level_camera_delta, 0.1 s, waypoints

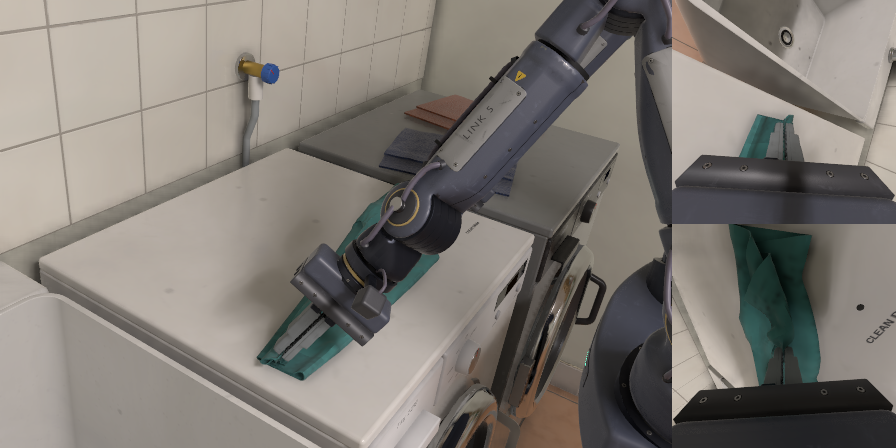R 190 496 952, -59 81 -8, 80 57 -19, 3. L -9 496 596, -59 80 -6, -79 -57 23, 3. Base. Camera 525, 5 48 88, 100 -10 0

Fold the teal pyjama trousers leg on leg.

R501501500500499500497 L501503499500500500498 B500500500
